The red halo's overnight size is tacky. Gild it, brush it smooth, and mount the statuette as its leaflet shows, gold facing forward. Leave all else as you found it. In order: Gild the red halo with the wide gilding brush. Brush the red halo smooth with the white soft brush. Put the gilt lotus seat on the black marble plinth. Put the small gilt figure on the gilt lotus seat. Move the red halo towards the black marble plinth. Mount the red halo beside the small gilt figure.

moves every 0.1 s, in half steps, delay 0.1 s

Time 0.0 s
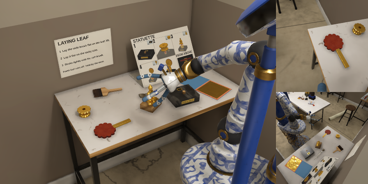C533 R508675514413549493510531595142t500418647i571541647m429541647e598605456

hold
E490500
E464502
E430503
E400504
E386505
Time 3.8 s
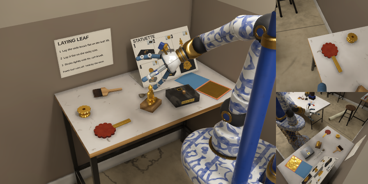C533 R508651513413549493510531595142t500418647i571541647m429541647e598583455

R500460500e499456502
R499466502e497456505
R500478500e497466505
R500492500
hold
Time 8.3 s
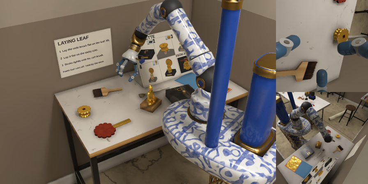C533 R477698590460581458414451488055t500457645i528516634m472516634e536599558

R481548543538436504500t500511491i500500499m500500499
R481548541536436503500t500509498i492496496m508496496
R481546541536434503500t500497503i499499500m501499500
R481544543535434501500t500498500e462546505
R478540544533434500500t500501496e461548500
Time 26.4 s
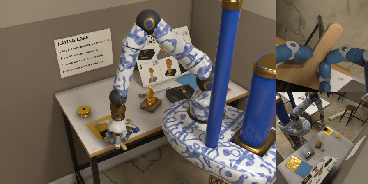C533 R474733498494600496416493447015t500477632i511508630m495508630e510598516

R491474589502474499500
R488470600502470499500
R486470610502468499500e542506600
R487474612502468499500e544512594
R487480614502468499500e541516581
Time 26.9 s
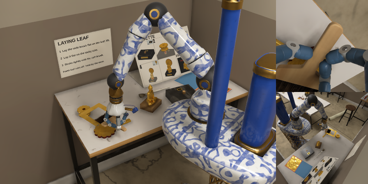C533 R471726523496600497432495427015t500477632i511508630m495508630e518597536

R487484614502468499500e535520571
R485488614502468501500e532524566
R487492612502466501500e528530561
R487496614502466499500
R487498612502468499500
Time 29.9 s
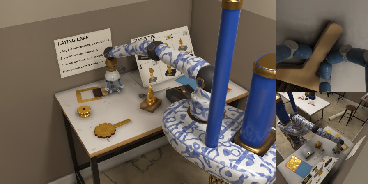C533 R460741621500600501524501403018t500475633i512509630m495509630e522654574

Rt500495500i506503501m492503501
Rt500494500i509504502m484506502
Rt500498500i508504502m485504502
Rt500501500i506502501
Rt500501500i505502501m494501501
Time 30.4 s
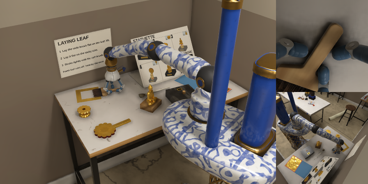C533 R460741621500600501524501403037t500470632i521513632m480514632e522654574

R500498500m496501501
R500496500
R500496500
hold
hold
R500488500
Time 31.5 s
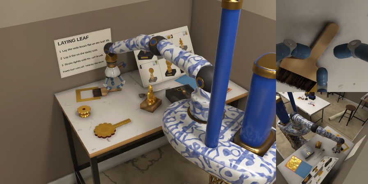C533 R462733621500600502525502403035t500474632i522513632m478513632e525646575

R594448496498488499500t500499501i501501502m499501502e598418530
R600456495498488499500t500502499i497498499m504498499
R603472494496488499500t500499501i502501502m498502502
R607486493496488499500
R609500495496488499500t500499501
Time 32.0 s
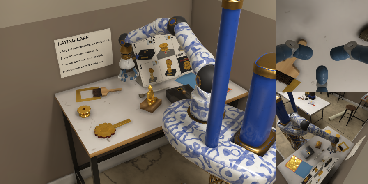C533 R485721620500600502534502406028t500477632i519511631m482511631e549625581

R607512495498488499500m498501501
R603528494498488499500
R599536495498488499500
R583538497498490499500
R565532496498492499500
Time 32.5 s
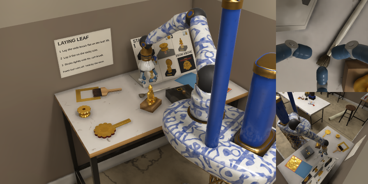C533 R512725619500600501544501410033t500475633i520512632m479512633e569618581

R536520497
R513508499
hold
hold
R502512492
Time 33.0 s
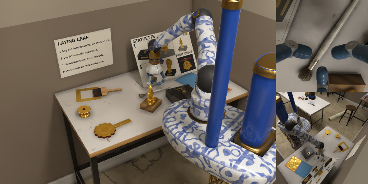C533 R521730618500600500547500412033t500475633i520512632m479512633e575618581

R502526486
R502536484
R499536487
R500532492
R499524498t500503500i498499500m502498500
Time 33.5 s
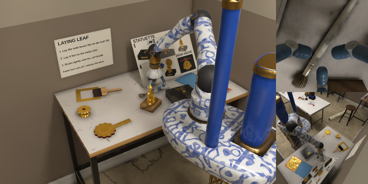C533 R522737616500600500547500412033t500475633i520512632m479512633e573621583

R500518500t500502499i498499499m502498499
R500514500t500506497i492496496m508495495
Rt500501500i499500500m501500500
R500502500t500504498i495497497m506497497
Rt500499502i502501503m499501503
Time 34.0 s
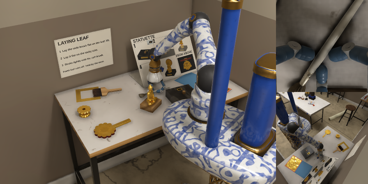C533 R522741615500600500547500412022t500480631i516509630m484509630e572623584

Rt500501500i497498500m503499500
Rt500506498i492495496m508496496
Rt500500501i502501501m499501501
Ri504502502m496502502
R500502500t500497502i507503503
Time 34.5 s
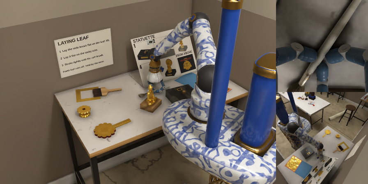C533 R522742615500600500547500412014t500483631i512507630m488508630e572623584

R500504500i503501502
Ri501501500
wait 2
Ri500500501
Rt500504501i497498501m503498501
Rt500505500
Ri496498500m504498500
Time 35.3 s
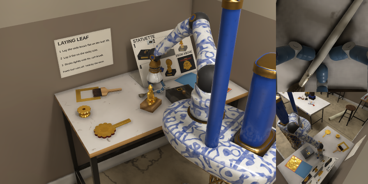C533 R522742615500600500547500412023t500481632i517510632m483510632e572624584

Rt500499500i496497500m500499500
Rt500501499i498498498m502498498
Rt500503498i496497497m504497497
Rt500506497i495497496m507496496
Ri496497497m505496497
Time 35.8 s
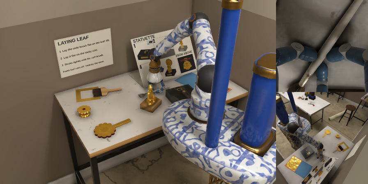C533 R522742615500600500547500412015t500483632i512508632m487508632e572624584

Rt500506497m504496498
Ri498496499m502496499
hold
hold
hold
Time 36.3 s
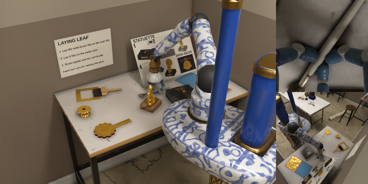C533 R522742615500600500547500412011t500484632i510507631m490507631e572624584

Ri499496498m501495498
hold
hold
R498486499
R489474495e503488495
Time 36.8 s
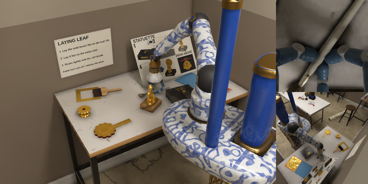C533 R522742615500600500547500412011t500484632i510507631m490507631e572624584

R456472480501498496500i500495499
R421478463504498491500
R399480453507500489500
R398482449507500489500t500506496m500495499
R405482442505500489500
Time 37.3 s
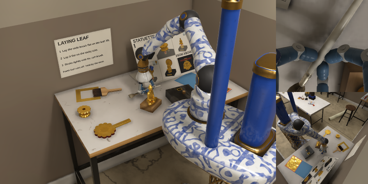C533 R505735607506600504548500412011t500484632i510507631m490507631e560620581

R410482433505500487500
R416482425507500487500e417498468
R424482418507500489500
R432482412505500489500
R438482405505500489500
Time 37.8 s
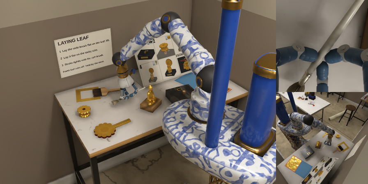C533 R483731588516598509548500412011t500484632i510507631m490507631e538619574

R447482402505500489500
R454482397505500487500
R465482396505500487500
R474484392507500489500
R485484391507500489500e455498451
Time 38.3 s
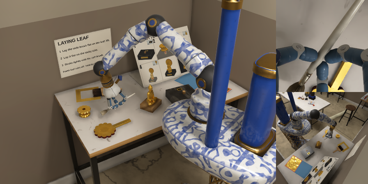C533 R471726562527595515548500412011t500484632i510507631m490507631e520617560

R491484390505500489500
R494486403503500490500
R497490423502500492500
R499494456502500494500
hold
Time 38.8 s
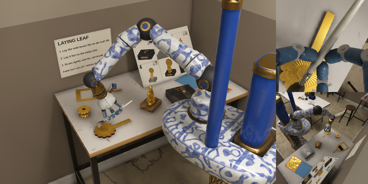C533 R469723537534592519548500412011t500484632i510507631m490507631e510616548

Rt500507495i501495499
hold
R501502498
R500510492
R502518486
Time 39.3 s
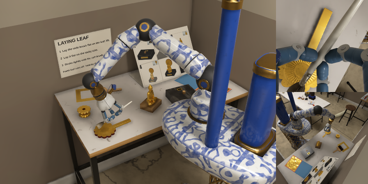C533 R469723536535592519548500412011t500484632i511507631m490507631e509617547

R501524482
R502526484
R503522490
R501516496
R500510500
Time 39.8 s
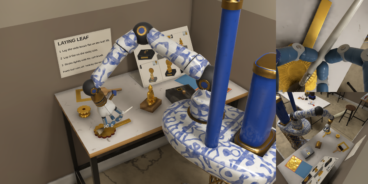C533 R469729533535592519548500412011t500484632i511507631m490507631e506620546

R500508500
hold
hold
hold
R502500484
R500500475
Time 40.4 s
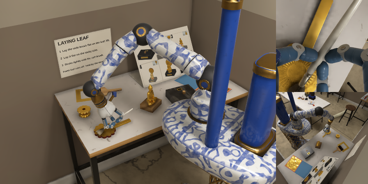C533 R469730533535592519548500412011t500484632i511507631m490507631e505621546

R491500496
R478500527
R471502548
R472502553
R482500553
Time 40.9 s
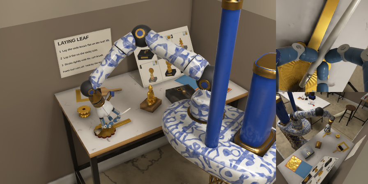C533 R466731535535592519548500412011t500484632i511506631m490507631e504623545

R495500550
R511498520
R525498484
R529498458e505484497
R530500450
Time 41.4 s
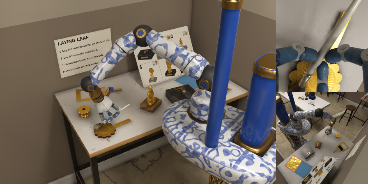C533 R466731542535592519548500412011t500484632i511506631m490507631e506623548

R528500447
R532500450
R535500462
R536498480
R516498510
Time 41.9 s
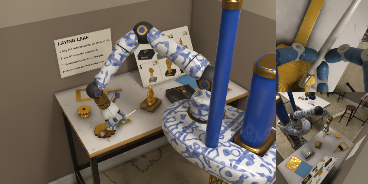C533 R474731530535592519548500412011t500484632i511506631m490507631e506619545

R492500539
R476500552
R472500553
R472500553
R476500554
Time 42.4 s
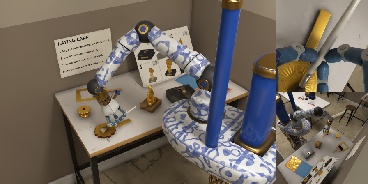C533 R472731538535592519548500412011t500484632i511506631m490507631e508620549

R489500551
R504500540
R519500505
R530500471e508486500
R531500452
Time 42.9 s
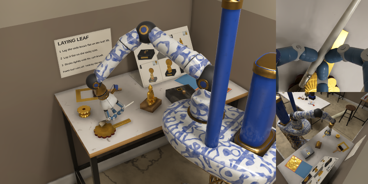C533 R471731548535592519548500412011t500484632i511506631m490507631e510621552

R530498450
R528498447
R530500450
R534500463
R534500482
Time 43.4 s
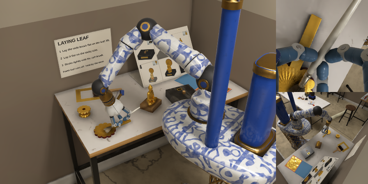C533 R479731535535592519548500412011t500484632i511506631m490507631e510617549

R515498514
R492500539
R476500552
R471500555
R472500553
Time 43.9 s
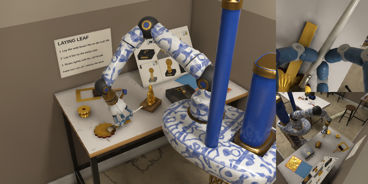C533 R481731540535592519548500412011t500484632i511506631m490507631e512616551

R475500549
R492500539
R513500522
R527500492
R532498465e509484498
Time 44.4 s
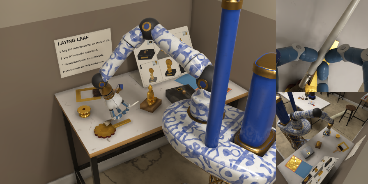C533 R477731551535592519548499412011t500484632i511506631m490507631e513618554

R531498450
R530500450
R524500455
R520500464
R512500478
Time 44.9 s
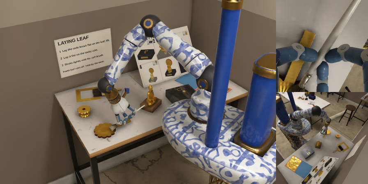C533 R485731540535592519548500412011t500484632i511506631m490507631e514614551

hold
Ri499495498m499495499
hold
R499498502
R493498502
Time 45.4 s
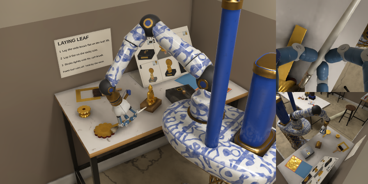C533 R486731537535592519548500412011t500484632i511506631m490507631e513614551

R485498509
R477500525
R472500542
R472500553
R470500552
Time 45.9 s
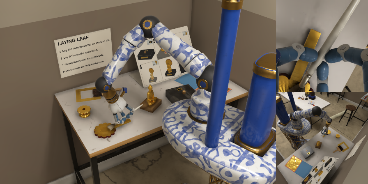C533 R481731543535592519548500412011t500484632i511506631m489507631e513616552

R465500540
R462500525
R474500495
R493500469
R513498452
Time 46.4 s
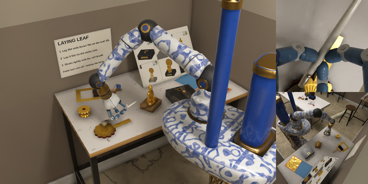C533 R473731549535592519548499412011t500484632i511507631m489507631e511620553

R524498448
R529500445e499488489
R528500447
R517500449
R506500454
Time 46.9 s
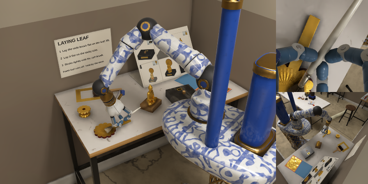C533 R479731535535592519548500412011t500484632i511507631m489507631e510617549

R486500476
R468500504
R463500530
R468500545
R472500553
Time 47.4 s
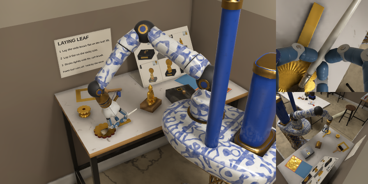C533 R474731534535592519548500412011t500484632i511507631m489507631e508619547

R471500555
R469500550
R469500539
R472500505
R481500470
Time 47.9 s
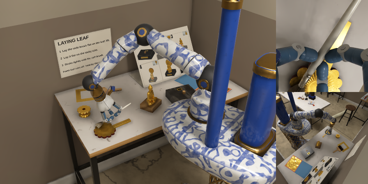C533 R466731546535592518548499412011t500484632i511507631m489507631e507624550

R500500451
R518498447
R528498447e501486490
R530500448
R526500455
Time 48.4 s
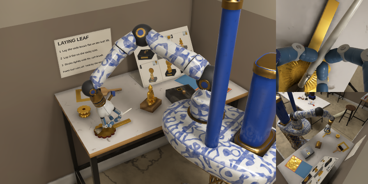C533 R468731534535592519548500412011t500484632i511507631m489507631e505622546

R520498464
R512498478
hold
hold
hold
R500488500
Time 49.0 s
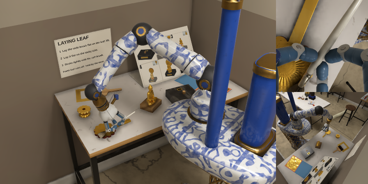C533 R472731527535592519548500412011t500484632i511507631m489507631e505620544

R499476504
R499472527499500502500
R500476556497500505500
R501488585496500507500
R502500602496500509500
